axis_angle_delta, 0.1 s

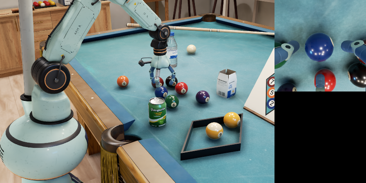R 475 56 80, 1 0 -100, 71 71 1, 79, tips 0 -48 147, 41 24 146, -41 24 146. Base. Camera -173 -1098 664, 37 83 -42, 90 -43 -6

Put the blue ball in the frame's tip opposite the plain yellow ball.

position: -0.1 -0.1 -1.2; gripper: 7.0; thumb: 0.0 0.5 0.0; index: -0.4 -0.3 0.0; middle: 0.4 -0.3 0.0
